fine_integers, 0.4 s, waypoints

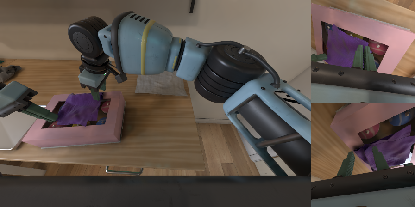R 488 219 108, 4 34 -94, -99 13 0, 43. L 376 340 107, 1 -41 -91, -8 91 -41, 4. Base. Head 0 52. Camera 203 0 401, 62 0 -79, 0 -100 0
48774,21879,10817,-18836,21560,3312,4295,37561,34005,10673,1240,-30607,6530,395,0,0,0,2,9082

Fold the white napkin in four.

50772,15608,15677,-20824,21639,1916,4530,39579,34313,17078,144,-31281,2846,698,-1,-12,0,-9,9081
